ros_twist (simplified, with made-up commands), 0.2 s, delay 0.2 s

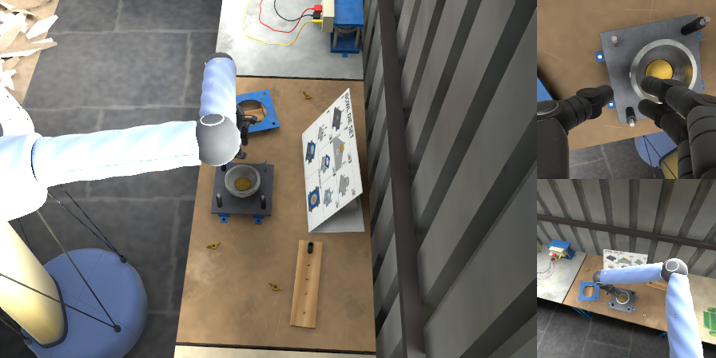R 782 -71 175, 13 -15 -98, -64 -77 4, 30, tips 0 -27 176, 15 26 178, -15 26 178. Base. Camera 435 -1192 1811, 20 50 -84, 93 -38 -1

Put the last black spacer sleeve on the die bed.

twist: {linear: {x: 0.036, y: -0.139, z: 0.019}, angular: {x: 0.01, y: -0.04, z: -0.13}}
gripper: {position: 0.030}
thumb: {thumb_x: 0.000, thumb_y: 0.000, thumb_z: 0.000}
index: {index_x: 0.000, index_y: 0.000, index_z: 0.000}
middle: {middle_x: 0.000, middle_y: 0.000, middle_z: 0.000}
cmd_vel: {linear: {x: 0.000, y: 0.000}, angular: {z: 0.00}}
